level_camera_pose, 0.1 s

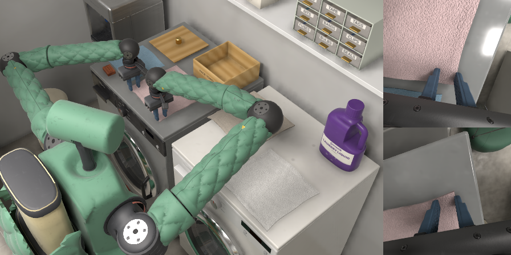R -159 1400 1363, 1 100 0, -82 1 -57, 28. L -286 1400 1549, -1 100 0, -83 0 -56, 28. Base. Camera 2265, -2 73 68, 100 2 0
R460850591501600500418501443028 L428850637499600500417500444028 B500500500

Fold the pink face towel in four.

R461850591500600500418500443018 L430850638499600500417500444018
